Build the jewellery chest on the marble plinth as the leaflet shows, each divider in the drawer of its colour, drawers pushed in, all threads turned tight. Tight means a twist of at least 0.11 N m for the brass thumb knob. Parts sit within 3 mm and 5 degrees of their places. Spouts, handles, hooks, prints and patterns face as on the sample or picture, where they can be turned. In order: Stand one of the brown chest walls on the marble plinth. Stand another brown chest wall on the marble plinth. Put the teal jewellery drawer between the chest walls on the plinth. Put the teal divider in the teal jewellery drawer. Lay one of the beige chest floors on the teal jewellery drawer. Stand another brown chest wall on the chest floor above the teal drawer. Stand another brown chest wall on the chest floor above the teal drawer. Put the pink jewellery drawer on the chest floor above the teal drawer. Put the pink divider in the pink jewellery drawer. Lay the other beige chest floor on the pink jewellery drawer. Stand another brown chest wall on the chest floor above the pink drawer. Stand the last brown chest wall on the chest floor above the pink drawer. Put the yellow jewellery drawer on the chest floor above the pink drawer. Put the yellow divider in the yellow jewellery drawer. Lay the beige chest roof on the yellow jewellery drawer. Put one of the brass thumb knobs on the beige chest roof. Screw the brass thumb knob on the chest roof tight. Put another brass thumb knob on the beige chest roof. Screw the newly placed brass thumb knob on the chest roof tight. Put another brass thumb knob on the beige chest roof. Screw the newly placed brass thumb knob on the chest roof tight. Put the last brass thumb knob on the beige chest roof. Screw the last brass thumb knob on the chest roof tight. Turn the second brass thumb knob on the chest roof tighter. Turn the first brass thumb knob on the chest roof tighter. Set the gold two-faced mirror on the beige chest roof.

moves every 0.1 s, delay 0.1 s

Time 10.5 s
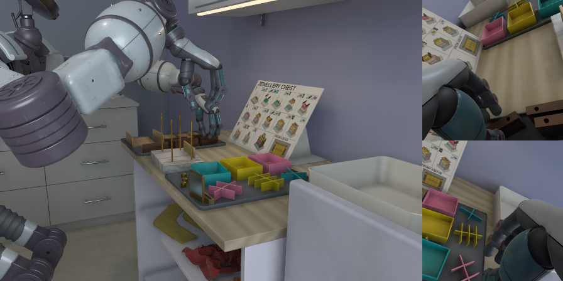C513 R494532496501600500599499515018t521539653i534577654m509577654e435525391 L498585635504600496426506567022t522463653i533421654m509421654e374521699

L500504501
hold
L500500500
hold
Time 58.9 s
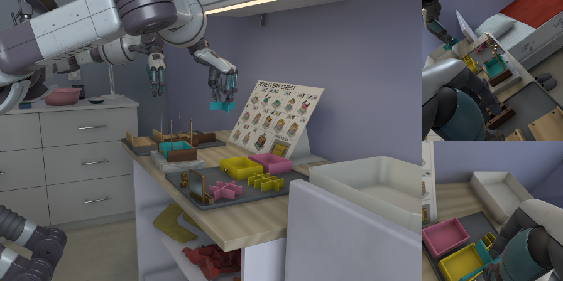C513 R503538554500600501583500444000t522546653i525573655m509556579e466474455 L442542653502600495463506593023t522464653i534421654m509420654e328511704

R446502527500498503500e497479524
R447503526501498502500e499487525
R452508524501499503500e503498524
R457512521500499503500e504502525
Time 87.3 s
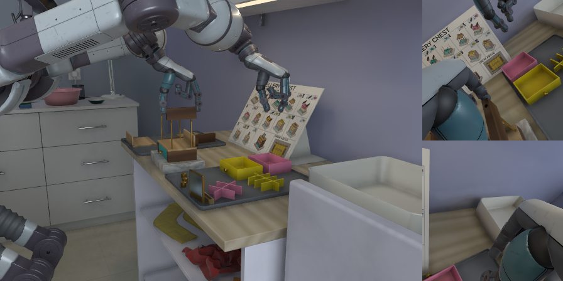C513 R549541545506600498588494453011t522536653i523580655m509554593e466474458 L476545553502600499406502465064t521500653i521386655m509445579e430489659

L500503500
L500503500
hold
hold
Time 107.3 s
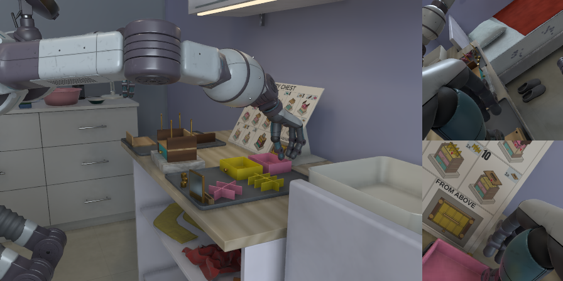C513 R563581552505600503588494547018t522538653i534577654m509577655e470502447 L414542642502600495463506593023t521463653i533420655m509420654e302515698

R500506500
R500506500
R500505500
hold
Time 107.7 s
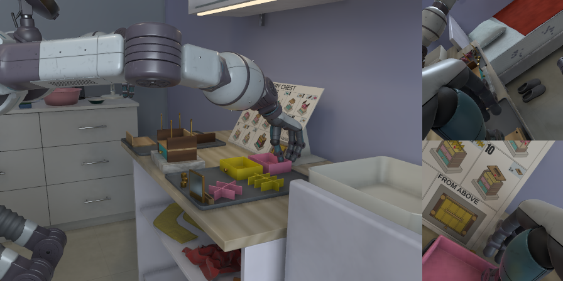C513 R562584552505600503588494547018t522538653i534577654m509577655e470503448 L414542642502600495463506593023t521463653i533420655m509420654e302515698

hold
hold
Rt500503500i500498500m500496500
Rt500505500i500496500m500495500
Rt500505500m500494500
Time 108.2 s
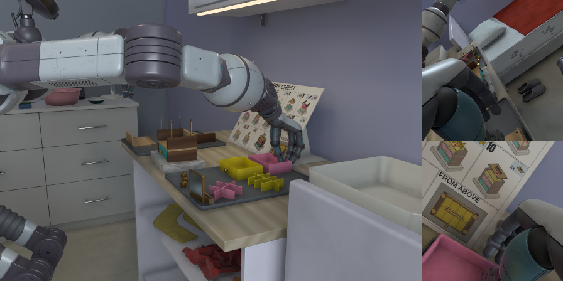C513 R562585552505600503588494547015t522540653i534576654m509575655e471504448 L414542642502600495463506593023t521463653i533420655m509420654e302515698

Rt500504500i500496500m500494500
Rt500504500i500496500m500494500
Rt500504500i500496500m500494499
Rt499504500i500496500m500498499
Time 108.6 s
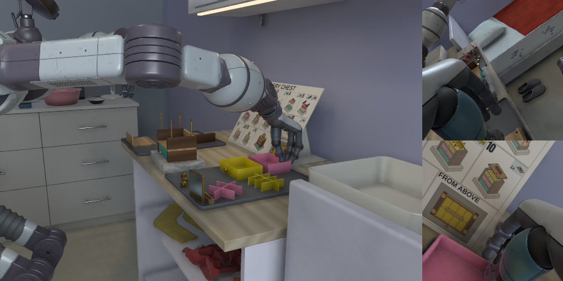C513 R562585552505600503588494547004t522545653i534571654m509568655e471504448 L414542642502600495463506593023t521463653i533420655m509420654e302515698

Rt500499500i500495500
Ri500495500
Rt501509497i499498499m499495498
Rt502520494i498495497m499492497
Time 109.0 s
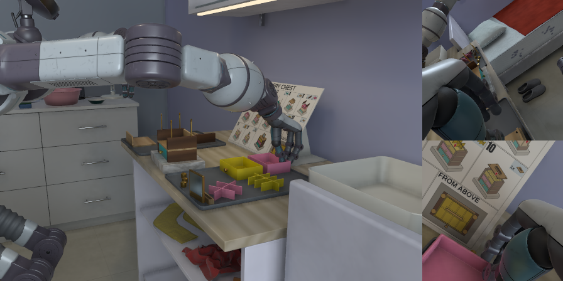C513 R563584552505600503588494547002t522544654i534567655m509567654e471504448 L414542642502600495463506593023t521463653i533420655m509420654e302515698

Rt502526490i498492495m499489495
Rt502524491i498490496
hold
Rt502522492
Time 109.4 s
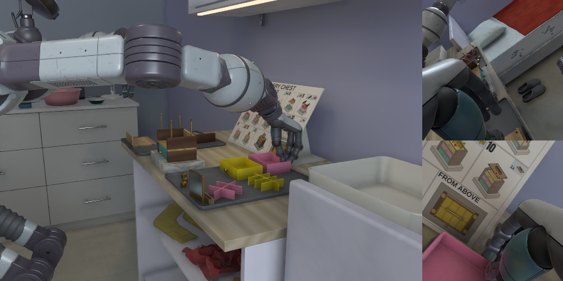C513 R562585552505600503588494547000t522548653i534568654m509566654e471504448 L414542642502600495463506593023t521463653i533420655m509420654e302515698

hold
hold
R500492500e498493498
R499482500500499500500e499489499
R497470500500497500500e497485495
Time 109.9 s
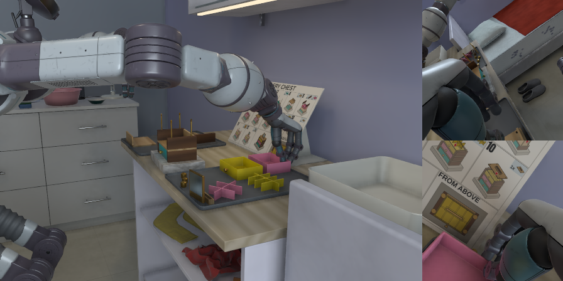C513 R562584552505600503588494547000t522548653i534568654m509566654e470503448 L414542642502600495463506593023t521463653i533420655m509420654e302515698

R493462501500494501500e496483493
R487450503500490501500e494480489
R481444504499484501500e493478486
R473441506499478501500e491482484
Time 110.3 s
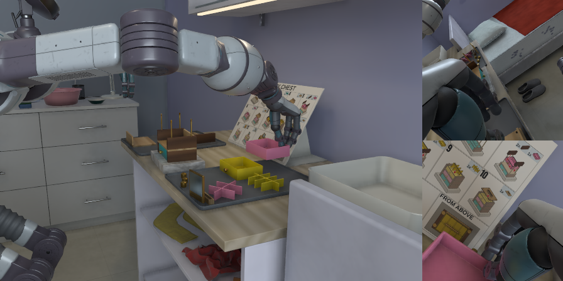C513 R560569553505600503584494554000t522548653i534568654m509566654e469496445 L414542642502600495463506593023t521463653i533420655m509420654e302515698

R466443507499472501500e492489484
R461450509499468501500e494497486
R458460509499465501500e498503492
R456470510499463502500e500509496
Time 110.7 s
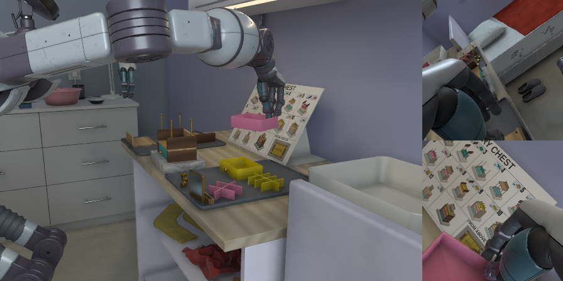C513 R547546555505600502560495580000t522548653i534568654m509566654e466490438 L414542642502600495463506593023t521463653i533420655m509420654e302516698

R456480509498463502500e503511502
R455492509498463501500e505513506
R456497510499463501500e506515509
R455501510499463501500e507516512
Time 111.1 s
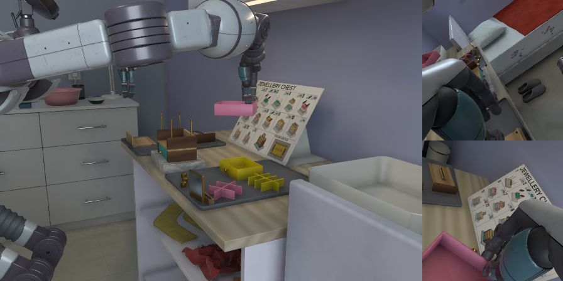C513 R529537559504600501513498599000t522548653i534568654m509566654e466494437 L414542642502600495463506593023t521463653i533420655m509420654e302515698

R455501510498463500500e507512515
R455502510498464500500e508509519
R455501510498464500500e508508521
R455501509499463500500e508509522
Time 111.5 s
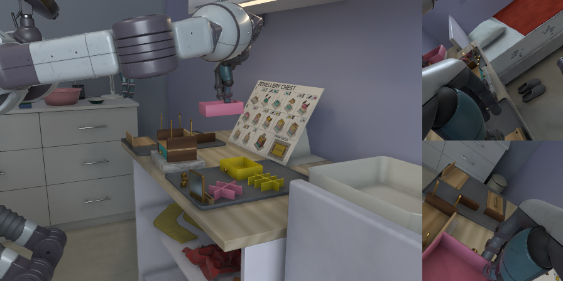C513 R510537563505600502462501593000t522548653i534568654m509566654e468498442 L414542642502600495463506593023t521463653i533420655m509420654e302515698

R455501509499463500500e508505525
R456502509499464500500e507505524
R455501510499464499500e507502527
R455501509499463499500e507504529
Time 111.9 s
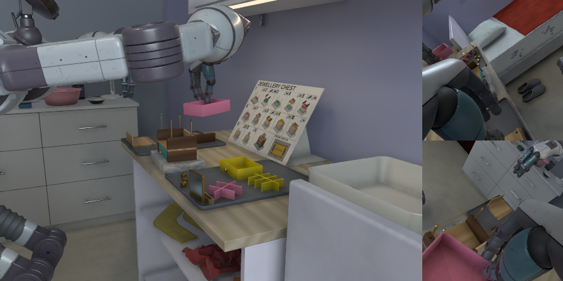C513 R492537566506600503422503562000t522548653i534568654m509566654e471501450 L414542642502600495463506593023t521463653i533420655m509420654e302515698

R455500509499463499500e506503529
R455502509499463499500e506503532
R456502510500464499500e505501532
R458502509500466499500m498488494e504501530
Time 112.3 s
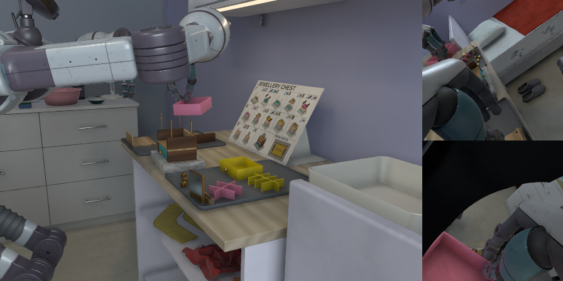C513 R472538570507600507401506509000t522548653i534568654m509566654e474502464 L414542642502600495463506593023t521463653i533420655m509420654e302515698

R462503508500469499500e503502527
R469504506500474500500e502501523
R476504505500480500500
R483504503500487500500e501499514
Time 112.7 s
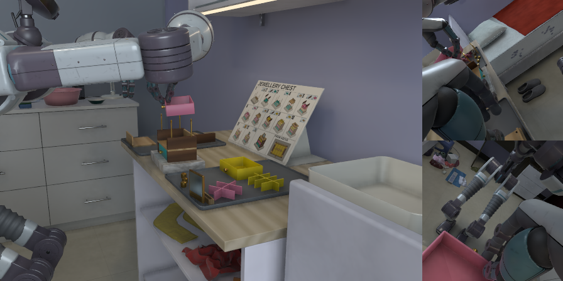C513 R459539573505599510404508472000t522548653i533568655m508566654e475502472 L414542642502600495463506593023t521463653i533420655m509420654e302515698

R489503502500492500500e500494508
R495502501500496500500e499492502
Re499494502 Le499499499
hold
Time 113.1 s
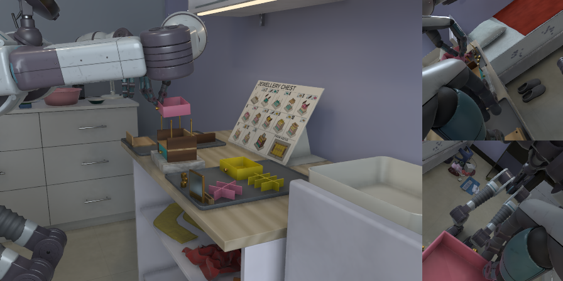C513 R454540574504599511409508459000t522548653i533568655m508566654e475500475 L414542642502600495463506593023t521463653i533420655m509420654e302515698

Rt501522491i498489495
hold
hold
R500500499499500500500
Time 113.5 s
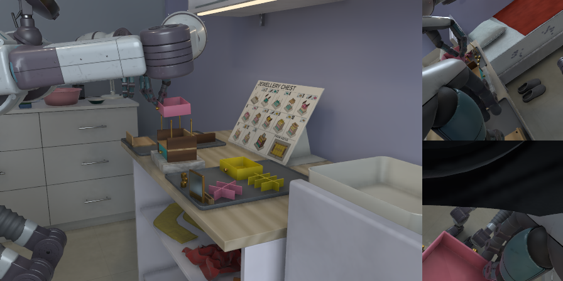C513 R454540574504599511409508459000t522548653i534567654m508566654e475500475 L414542642502600495463506593023t521463653i533420655m509420654e302515698

R501501499499499499500
R501503499
R501505499499499498500
R501508499
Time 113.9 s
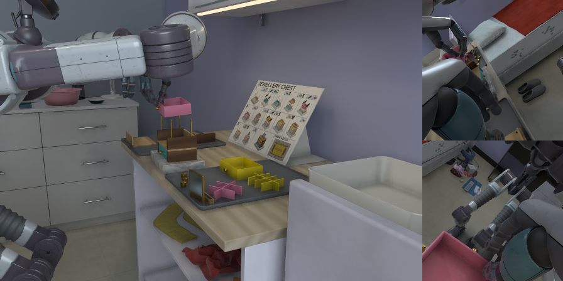C513 R454541574504599510409508458000t522548653i534567654m508566654e475500475 L414542642502600495463506593023t521463653i533420655m509420654e302515698

R501511500499499499500
R500517500
R500521500
R500522499e501511498
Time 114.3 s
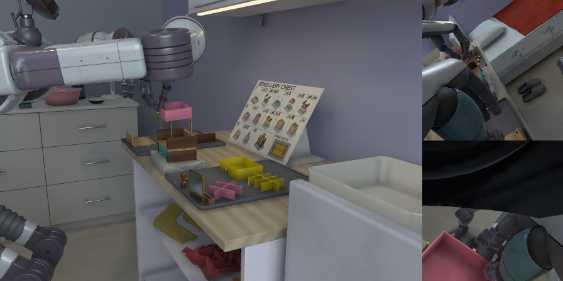C513 R454545574506599509410509457000t522548653i534567654m508566654e475503476 L414542642502600495463506593023t521463653i533420655m509420654e302515698

R500520499e500506498
R500516500e500505498
R500511500
R500508500
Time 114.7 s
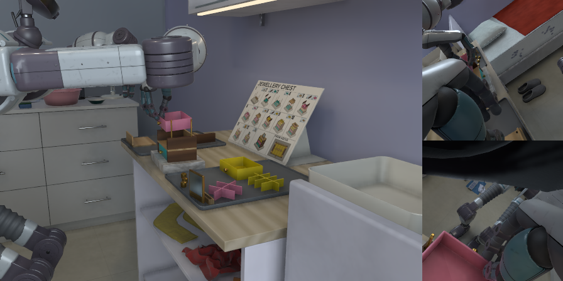C513 R454553574506599509410509457000t522548653i534567654m508566654e475506475 L414542642502600495463506593023t521463653i533420655m509420654e302515698

hold
hold
hold
R499500500501500499500
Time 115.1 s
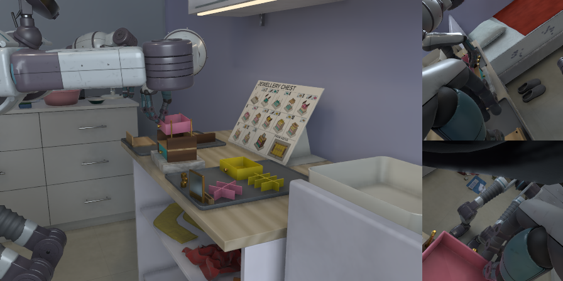C513 R454555574506599509410509457000t522548653i534567654m508566654e475508475 L414542642502600495463506593023t521463653i533420655m509420654e302515698

R499501500t500522492m500489494
R500502500501501500500
R500503500501501501500
R500503499
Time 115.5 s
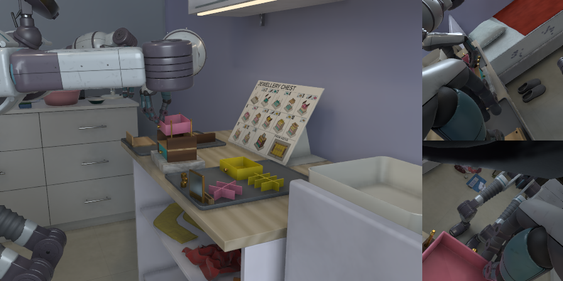C513 R454556574506599510410510458000t521548653i534567654m509566654e475508475 L414542642502600495463506593023t521463653i533420655m509420654e302515698

R500504499501500500500
R500504499
R500505499
R500504500
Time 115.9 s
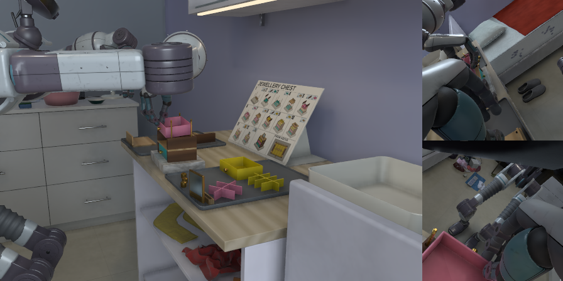C513 R454558573506599511410510458000t521548653i534567654m509566654e475510473 L414542642502600495463506593023t521463653i533420655m509420654e302515698

R501505501499500501500
R501505501497500502500
R501505502496500502500
R501504503495500502500
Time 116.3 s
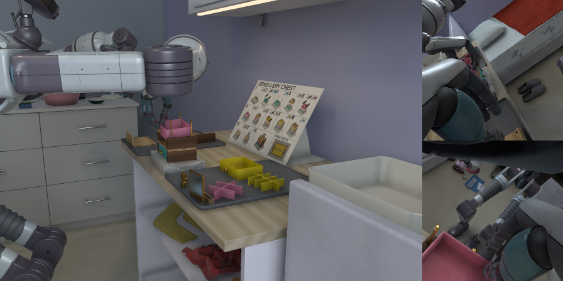C513 R454560574504600508409507458000t521548653i534567654m509566654e475511475 L414542642502600495463506593023t521463653i533420655m509420654e302515698

R501504503495500502500
R501503502496500502500
R501502501497500501500
R501501501
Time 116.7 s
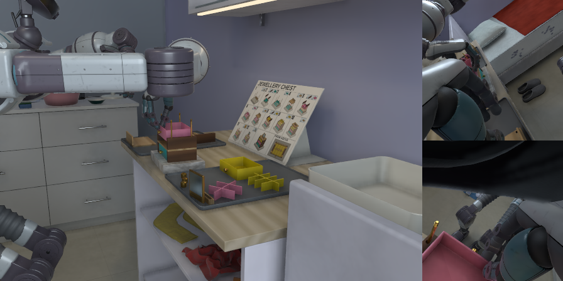C513 R455561574501600503409502458000t521548653i534567654m509566654e475512479 L414542642502600495463506593023t521463653i533420655m509420654e302515698

R500501500499500500500
R500500500
hold
R500500500
R500503500
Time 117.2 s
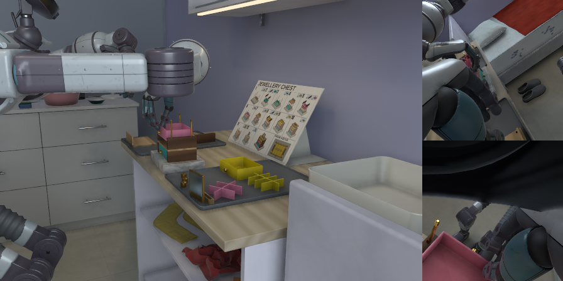C513 R455562574501600501409501458000t521548653i534567654m509566654e475512480 L414542642502600495463506593023t521463653i533420655m509420654e302515698

R500507500500501500500e500500499
R500509500
R501510500500501499500
R501511500
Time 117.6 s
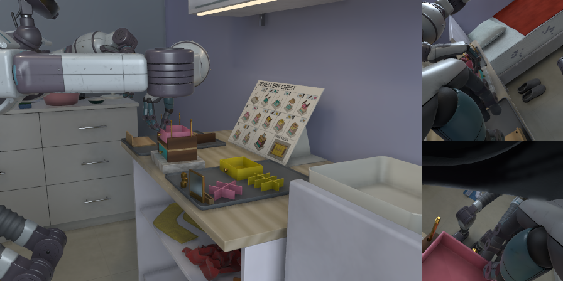C513 R455564574501600501409501459000t521548653i534567654m509566654e475513479 L414542642502600495463506593023t521463653i533420655m509420654e302515698

R501510501
R501507501
R500504500
R500502500
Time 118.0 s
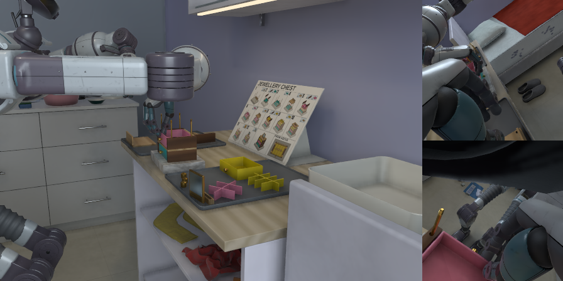C513 R455568575501600501409502459000t521548653i534567654m509566654e475515480 L414542642502600495463506593023t521463653i533420655m509420654e302515698

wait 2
Rt500517494i498492497m499492496
R500500500t500506498i499497499m500497498
R500499500t500499500i500501500m500501500
R500499500
R500497500i500501500
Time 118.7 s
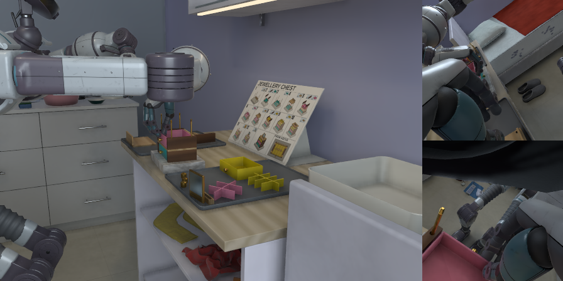C513 R455568575501600501409502459001t522546653i534568654m509567654e475515480 L414542642502600495463506593023t521463653i533420655m509420654e302515698

R500495500t500499500m500501500
R500489500t500498500i500503500m500503500
R500482500t500494500i500507500m500509500e500488499
R500472500t500494500i500508500m500509500e500481499
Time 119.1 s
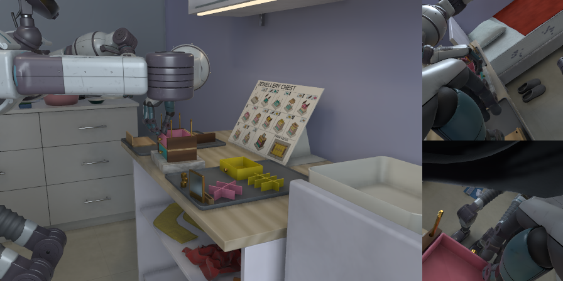C513 R455566575501600501409502459004t521545654i534570654m509568654e475514480 L414542642502600495463506593023t521463653i533420655m509420654e302515698

R500465500i500505500e499468499
R500462500e497459498
R500463500e497465501
R500470500e498480501
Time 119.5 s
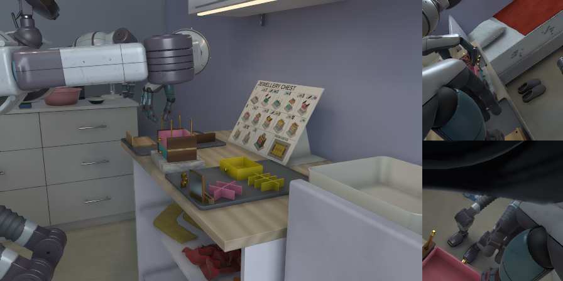C513 R455553575502600501409502459018t521539653i534577654m509577654e475502479 L414542642502600495463506593023t521463653i533420655m509420654e302515698

R500480500e499491501
R501488500e499494501
Re499496500
hold
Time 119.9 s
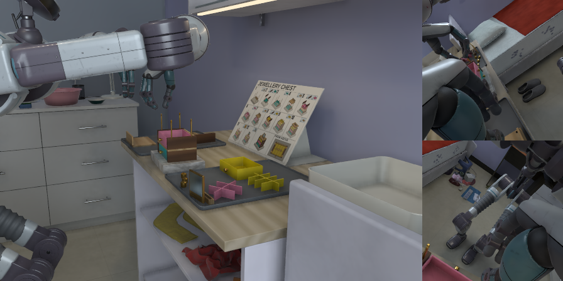C513 R455543575501600501409502459018t521539653i534577654m509577654e474496480 L414542642502600495463506593023t521463653i533420655m509420654e302516698

hold
hold
hold
Rt500498500i500503501m500499500
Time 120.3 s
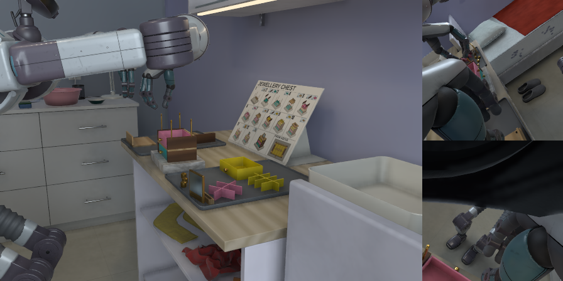C513 R455543574501600501409502459018t521539653i534577654m509577654e474496480 L414542642502600495463506593023t521463653i533420655m509420654e302515698

Rt500488502i499516504m499493495
Rt499470503i496532504m498478471
Rt500457499i493540499m499477450
Rt501464496i490534494m500489453
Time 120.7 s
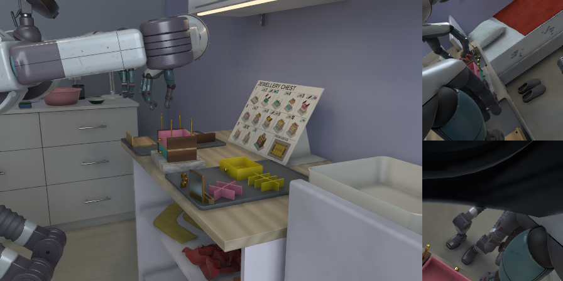C513 R455543574501600501409502459035t521525656i533595659m508565643e474496480 L414542642502600495463506593023t521463653i533420655m509420654e302515698

Rt501477496m501499475
Ri495508497m501500492
Rt500496499m501501495
hold
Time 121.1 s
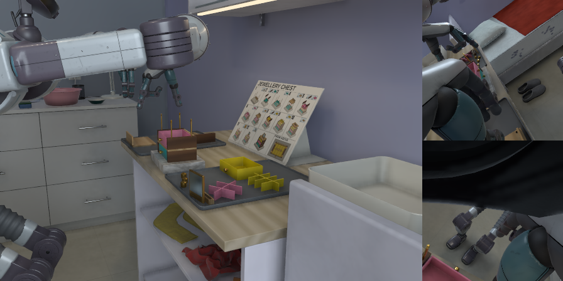C513 R455543574501600501409502459084t522487652i523629653m508553597e474496480 L414542642502600495463506593023t521463653i533420655m509420654e302515698

Rm500501497
hold
hold
R504500495500505500500t500507501i500491502
R508500488500510500500t500510501i500487502
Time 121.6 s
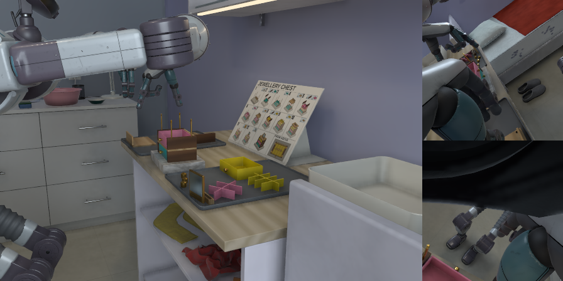C513 R455543574501600501409502459085t522487652i522629653m508555593e474496480 L414542642502600495463506593023t521463653i533420655m509420654e302515698

R514500479500516500500t500512501i500486501
R519500473500521501500t500511500i500489500e497502457
R525500465500527501500t500511500i500490500e494501447
R528500460500532501500t500510500i500490500e490501439
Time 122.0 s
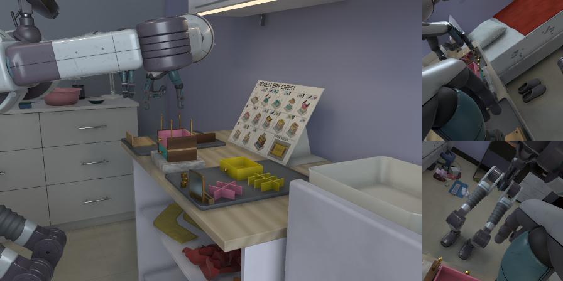C513 R462543566501600501401501483060t522502653i522611654m508555593e473497462 L414542642502600495463506593023t521463653i533420655m509420654e302515698

R529500457500534501500t500510500i500494500e486503435
R529502456501534502500t500510500i500495500e482506434
R530506456501534501500t500504500i500495500e479507437
R530510457501534501500t500503500e476506440
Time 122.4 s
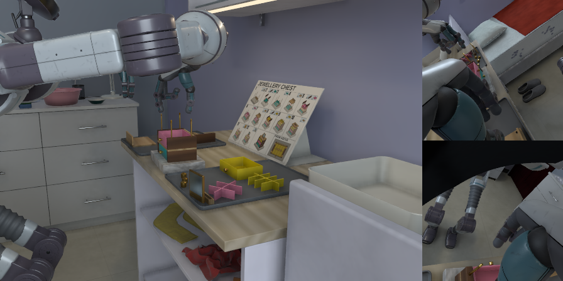C513 R472544550500600501403500525045t522513653i522603654m508555593e468498442 L414542642502600495463506593023t521463653i533420655m509420654e302516698

R529517457501534501500i500497500e473510441
R529522457501534501500t500509499i501491499m500500497e470511443
R530527457501534501500t500501500i499500500m501500500e468513446
R530529457501534500500i499502500m500500501e468512452
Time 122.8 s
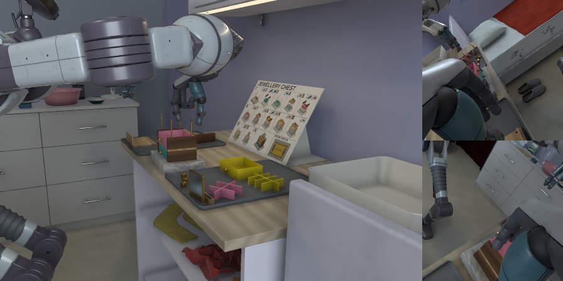C513 R484550533499600502426498568037t522518653i522596654m508555592e458501418 L414542642502600495463506593023t521463653i533420655m509420654e302516698

R529532456501535500500e466514454
R529531457501535500500e465512457
R529531457501534500500i500501500e465511461
R528532458501533499500e467508467
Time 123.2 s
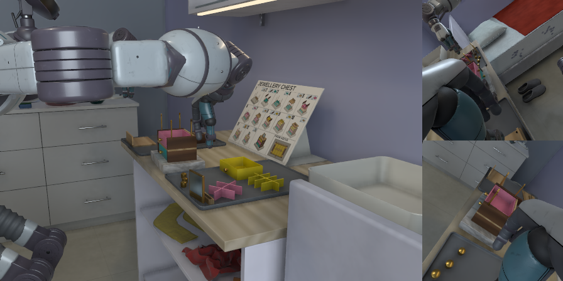C513 R497562515499600504467496594039t522517653i521598654m508555593e444506399 L414542642502600495463506593023t521463653i533420655m509420654e302516698

R526531463501530499500
R521532469500525499500
R515529477500518499500
R511524484500513499500
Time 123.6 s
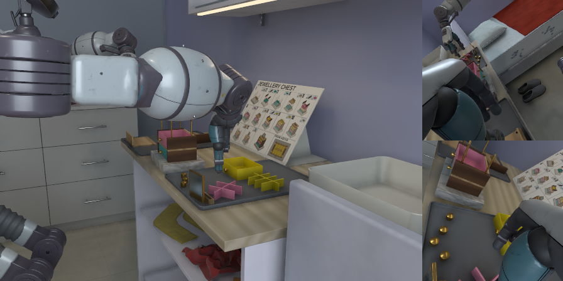C513 R508575500500600506509494599040t522517653i521599654m508555593e433510388 L414542642502600495463506593023t521463653i533420655m509420654e302515698

R506517492500507499500
R502513497
hold
R500502501
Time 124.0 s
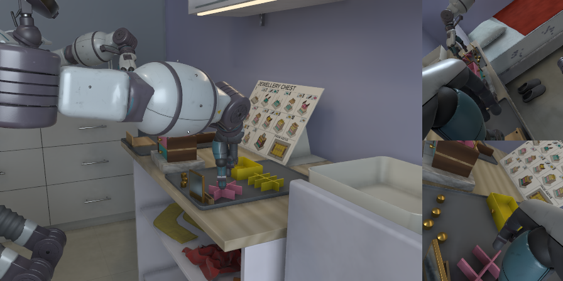C513 R511582495501600506521494597040t522517653i521599654m508555593e430513386 L414542642502600495463506593023t521463653i533420655m509420654e302515698

R500500501500500499500
hold
hold
hold
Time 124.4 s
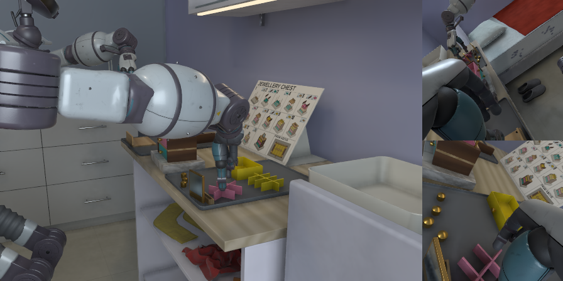C513 R511583495502600506521494598040t522517653i521599654m508555593e430513386 L414542642502600495463506593023t521463653i533420655m509420654e302515698

R500502500
R500504500
R500506500
R500507500
R500507500
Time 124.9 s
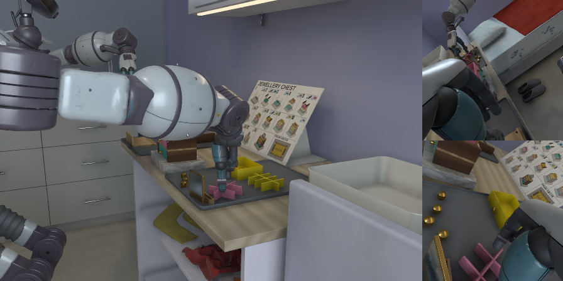C513 R511584495502600506521494598040t522517653i521599654m508555593e430513386 L414542642502600495463506593023t521463653i533420655m509420654e302515698

R500506500e503498502
R500506500
R500506500
R500505500
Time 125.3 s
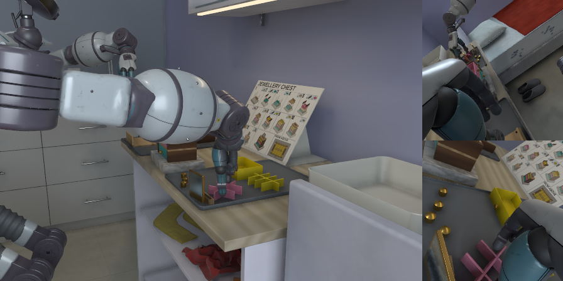C513 R511587495502600506521494598040t522517653i521599654m508555593e431513386 L414542642502600495463506593023t521463653i533420655m509420654e302516698

hold
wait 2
Rt499502500i500498500
Rt499505500i500495500
Rt500505500
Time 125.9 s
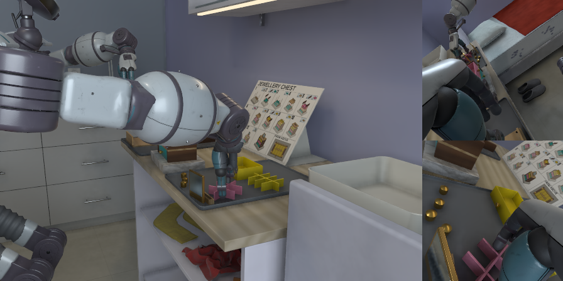C513 R511589495502600506521494598039t522517653i521598654m508555593e431514386 L414542642502600495463506593023t521463653i533420655m509420654e302516698

Rt500504500i500495500
Rt500504500i500496500
Rt500504500i500496500
Rt500504500i500496500
Rt500504500i500496500
